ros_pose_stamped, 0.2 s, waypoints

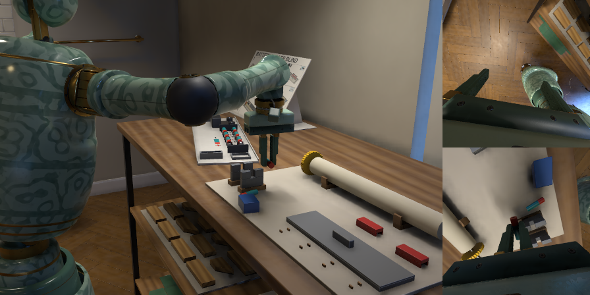R 351 -545 89, 0 -1 -100, -77 64 0, 13. L 361 381 128, 0 0 -100, 0 -100 0, 110. Base. Camera -546 -1059 442, 77 56 -30, 59 -81 -1
right_pose: {position: {x: 0.3508, y: -0.5445, z: 0.0889}, orientation: {x: 0.426, y: -0.905, z: 0.003, w: 0.002}}
right_gripper: {position: 0.0126}
left_pose: {position: {x: 0.3607, y: 0.3811, z: 0.1282}, orientation: {x: -1.000, y: 0.000, z: 0.000, w: 0.001}}
left_gripper: {position: 0.1100}
base: {forward: 0.0000, left: 0.0000, turn_left: 0.000}

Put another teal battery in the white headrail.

right_pose: {position: {x: 0.4038, y: -0.4936, z: 0.0875}, orientation: {x: 0.434, y: -0.901, z: 0.002, w: 0.000}}
right_gripper: {position: 0.0000}
left_pose: {position: {x: 0.3610, y: 0.3815, z: 0.1282}, orientation: {x: -1.000, y: 0.000, z: 0.000, w: 0.000}}
base: {forward: -0.0002, left: -0.0003, turn_left: 0.000}
